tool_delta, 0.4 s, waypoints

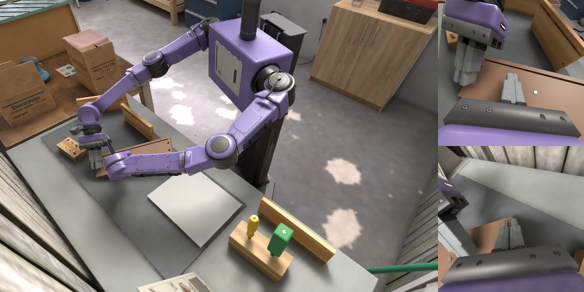R -446 814 623, 17 62 -77, -98 19 -7, 6. L -363 800 660, -32 63 71, 91 0 41, 0. Base. Camera 1624, 3 74 67, 100 -4 0

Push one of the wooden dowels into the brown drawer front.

R496502503500498500494 L494499505500499500500 B500500500
